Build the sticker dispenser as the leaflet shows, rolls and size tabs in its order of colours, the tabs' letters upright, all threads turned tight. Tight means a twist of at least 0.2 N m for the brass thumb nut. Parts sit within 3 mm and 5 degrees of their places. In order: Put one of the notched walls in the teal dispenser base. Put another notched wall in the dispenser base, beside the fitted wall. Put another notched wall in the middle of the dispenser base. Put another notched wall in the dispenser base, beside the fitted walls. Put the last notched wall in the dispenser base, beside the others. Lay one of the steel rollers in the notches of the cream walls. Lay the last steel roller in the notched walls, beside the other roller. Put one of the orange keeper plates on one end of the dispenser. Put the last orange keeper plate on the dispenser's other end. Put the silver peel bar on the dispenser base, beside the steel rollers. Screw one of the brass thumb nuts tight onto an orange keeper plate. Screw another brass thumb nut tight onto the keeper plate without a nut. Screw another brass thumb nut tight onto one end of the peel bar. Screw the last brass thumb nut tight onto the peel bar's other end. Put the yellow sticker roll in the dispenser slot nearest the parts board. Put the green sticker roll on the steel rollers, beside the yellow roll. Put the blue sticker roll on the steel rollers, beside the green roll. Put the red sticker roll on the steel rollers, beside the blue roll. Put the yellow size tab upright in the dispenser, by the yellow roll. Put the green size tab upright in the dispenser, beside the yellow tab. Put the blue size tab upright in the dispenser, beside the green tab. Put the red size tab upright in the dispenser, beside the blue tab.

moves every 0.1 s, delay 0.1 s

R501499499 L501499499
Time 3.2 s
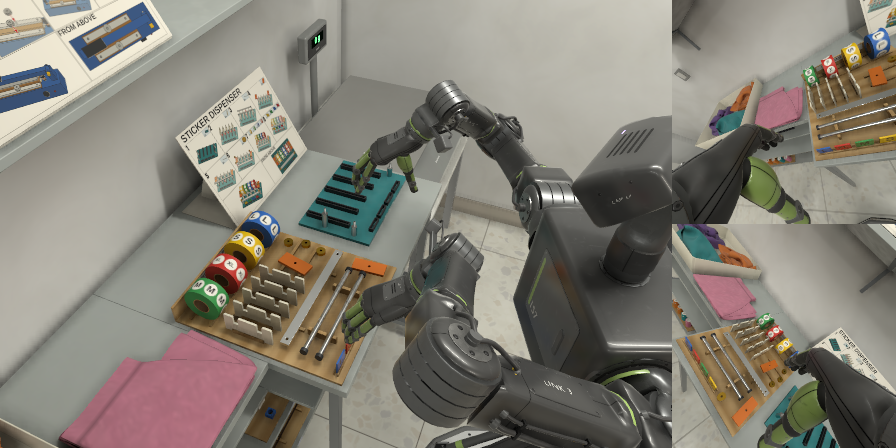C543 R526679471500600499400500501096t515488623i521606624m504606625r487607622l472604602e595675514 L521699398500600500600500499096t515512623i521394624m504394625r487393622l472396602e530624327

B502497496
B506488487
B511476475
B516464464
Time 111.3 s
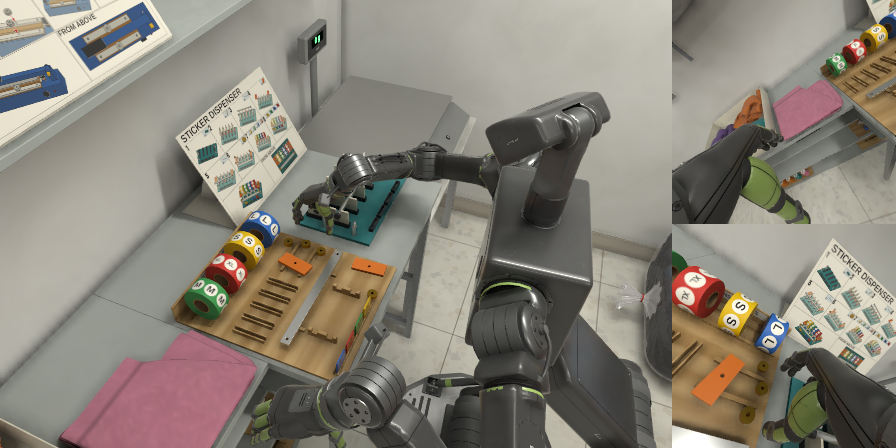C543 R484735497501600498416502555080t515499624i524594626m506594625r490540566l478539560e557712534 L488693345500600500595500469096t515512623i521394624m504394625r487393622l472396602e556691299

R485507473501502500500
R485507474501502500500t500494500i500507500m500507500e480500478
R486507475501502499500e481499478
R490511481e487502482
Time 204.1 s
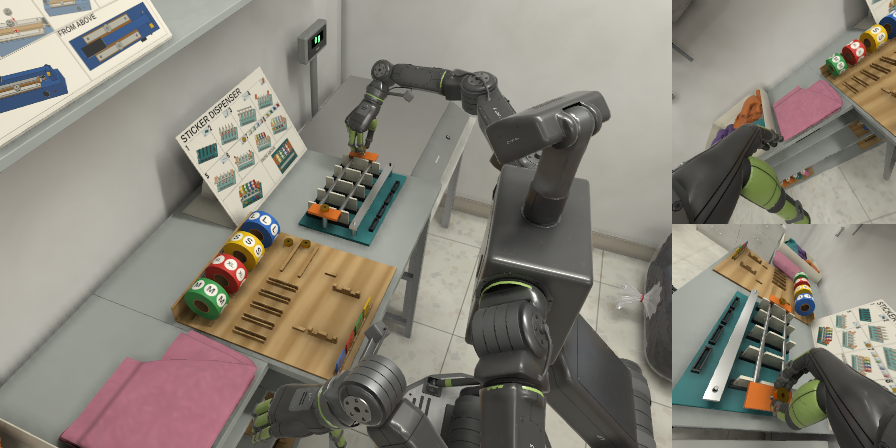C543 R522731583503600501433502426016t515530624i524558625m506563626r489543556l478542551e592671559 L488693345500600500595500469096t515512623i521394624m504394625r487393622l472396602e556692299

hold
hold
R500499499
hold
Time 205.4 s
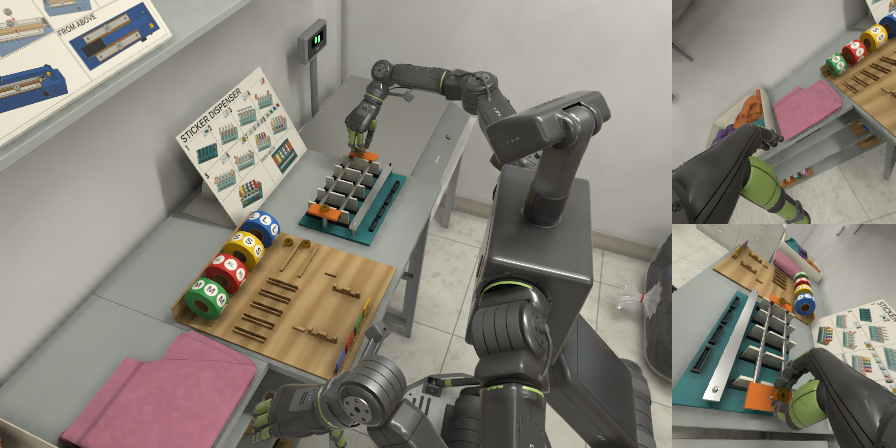C543 R522731583503600501433503426016t515530624i524558625m506563626r489543556l478542551e592671559 L488693345500600500595500469096t515512623i521394624m504394625r487393622l472396602e556692299

R505499498501499504500
R505500499
R503502499
R501504499500500501500
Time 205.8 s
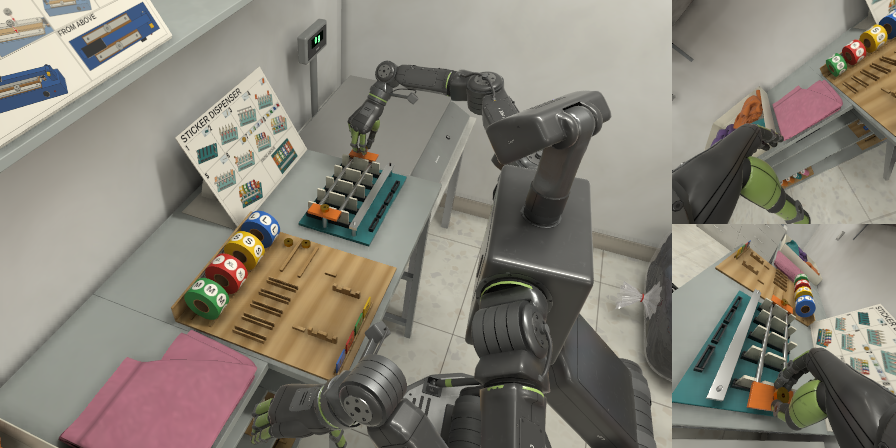C543 R524732583499600502434501425016t515530624i524558625m506563626r489543556l478542551e596672560 L488692345500600500595500469096t515512623i521394624m504394625r487393622l472396602e556692299

R500505500
R500503500
hold
R500501500
hold
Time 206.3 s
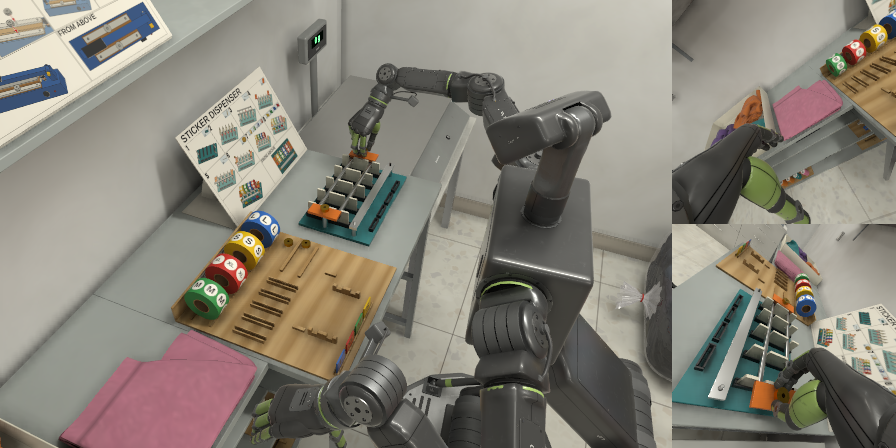C543 R524734583498600502434500425015t515530624i524558625m506562625r489543556l478542551e596672560 L488693345500600500595500469096t515512623i521394624m504394625r487393622l472396602e556692299

hold
R499500499500510500500t501509498m500494498
R499499499500522500500t501510497i499496498
R499499500500533500500t501511497
R499499500500541499500m500494497
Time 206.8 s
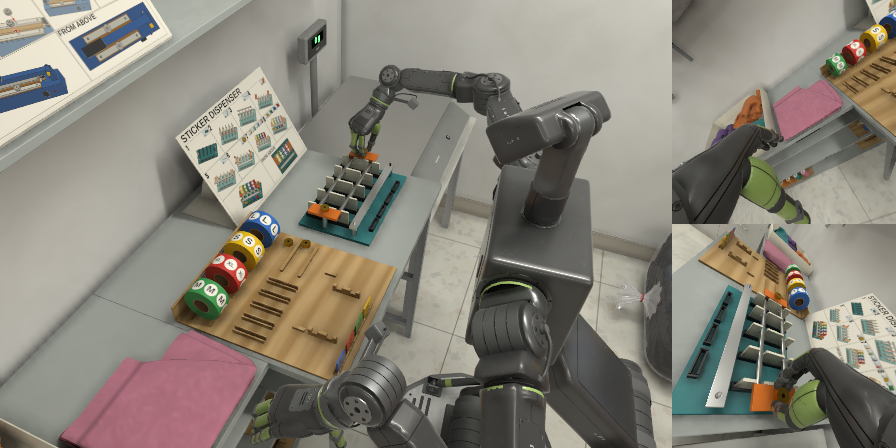C543 R523734582499600503419501442015t515530624i523558625m506562625r489543556l478542551e606673560 L488693345500600500595500469096t515512623i521394624m504394625r487393622l472396602e556692299

R499498499500541500500
R498498499500538500500
R498498499500536500500
R498498499500536500500
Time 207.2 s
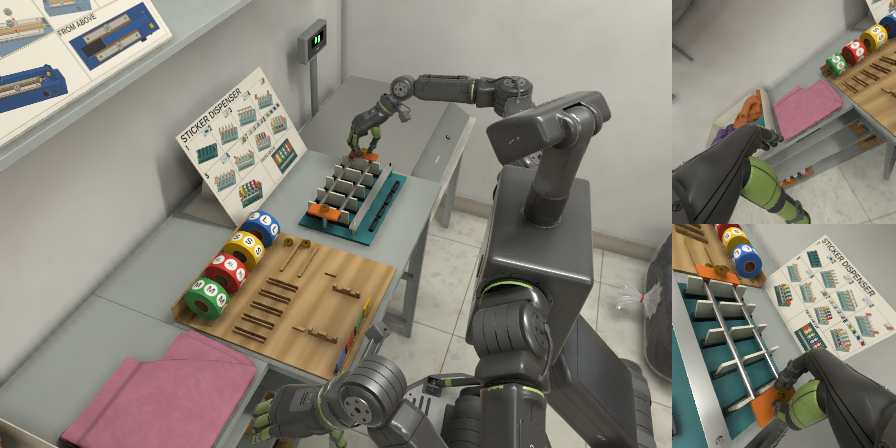C543 R522734582503600505400503505015t514530624i523558625m507563625r489543556l478542551e616675559 L488692345500600500595500469096t515512623i521394624m504394625r487393622l472396602e556692299

R498498499500536500500
R499498499500536500500
R498499500500540499500
R498499500500544499500t503510498m499491497
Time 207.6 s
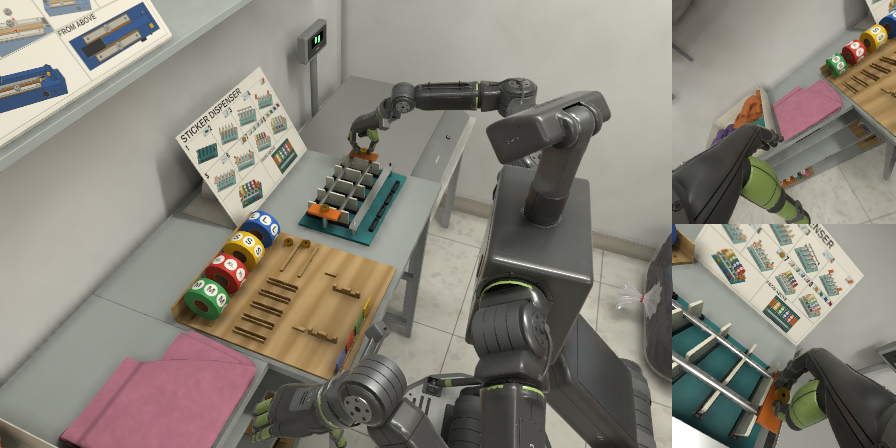C543 R522734583505600504415502552015t514530624i523558625m507564625r489543556l478542551e615674559 L488692345500600500595500469096t515512623i521394624m504394625r487393622l472396602e556692299

R499500500500547499500
R499501501500550498500
R500501502500552497500e449486498
R500501501500553498500
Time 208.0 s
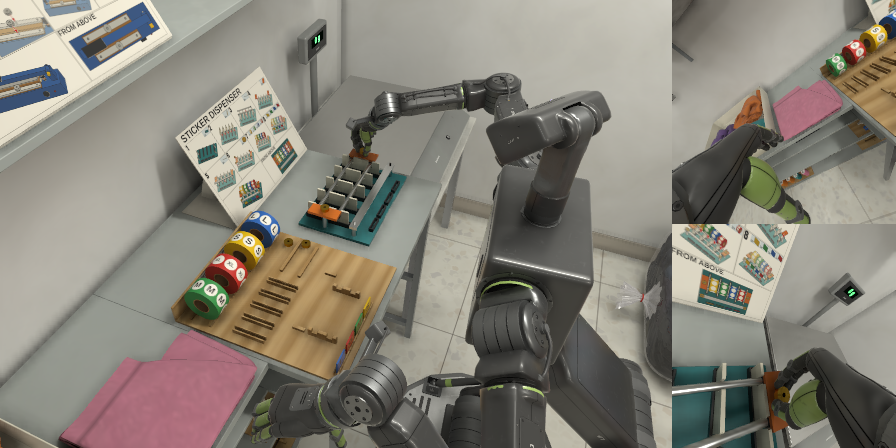C543 R521733584507600502470500596015t514531624i523558625m506563625r489543556l478542551e598670560 L488692345500600500595500469096t515512623i521394624m504394625r487393622l472396602e556692299

R501502501500554498500
R502503501500553497500e450497489
R502503501500553497500
R502503501499553498500e454504484
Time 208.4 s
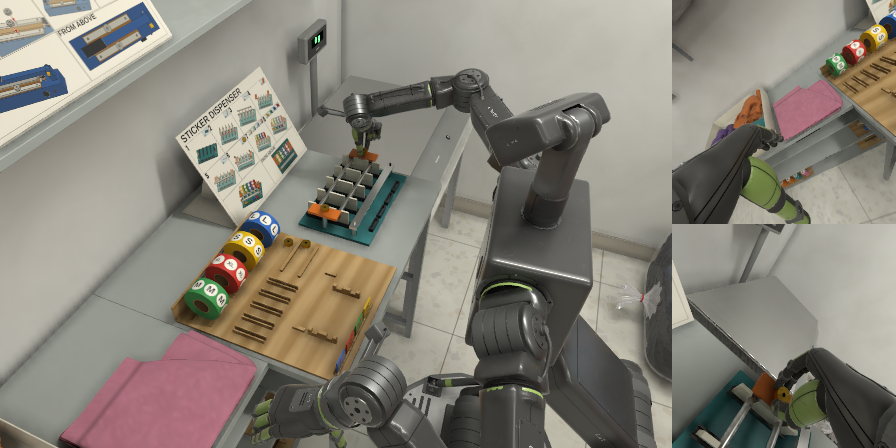C543 R521733585508600499548497588015t515530624i523558625m506563625r489543556l478542551e577669555 L488692345500600500595500469096t515512623i521394624m504394625r487393622l472396602e556691299

R503503500499547499500
R503503499500537499500
R502504497500524500500t501505499i500498500m500496499
R502505494502511502500t499500500i500499500m500500501
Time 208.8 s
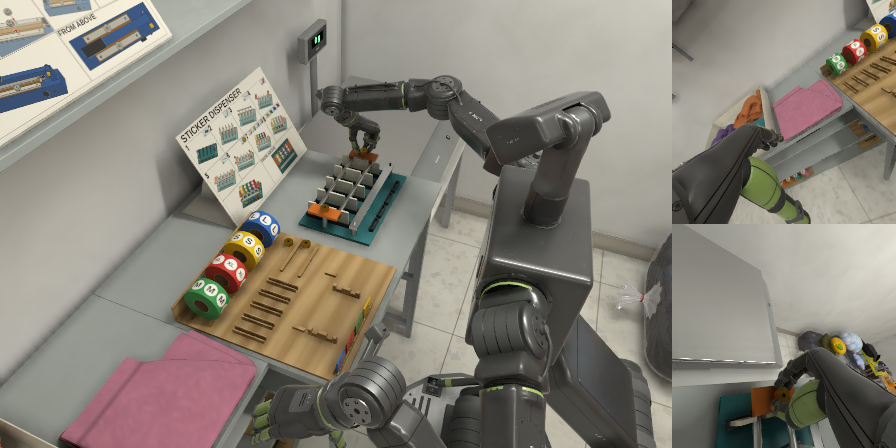C543 R522733585506600497591496542015t516530624i523558624m506562625r489543556l478542551e566671551 L488693345500600500595500469096t515512623i521394624m504394625r487393622l472396602e556692299

R501505493502503502500t499498500i500502500m500502500
Rt499496500i499503500m500504500
R500503496499500500500t499494500i500508500m500506500r500499502l500499501
Rt499493500i500509500m500506500r500498505l501498505
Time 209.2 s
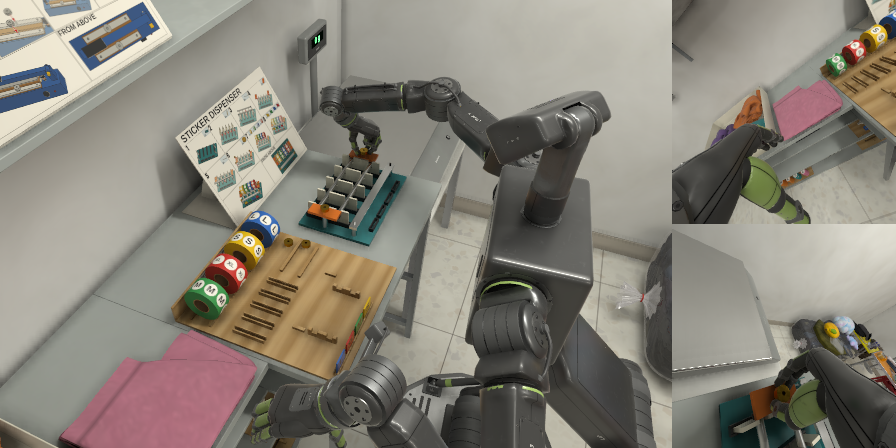C543 R522734584503600501593497537020t516529624i524562625m506566625r489543556l478542551e567671551 L488693345500600500595500469096t515512623i521394624m504394625r487393622l472396602e556692299

R501502497t499493500i500509500m500506500r500499504l500499503
Rt499494500i500507500m500505500r501497504l501498503
Ri500505500r501498504l501498503
R501500498499494500500t500500501r500499505l501499505
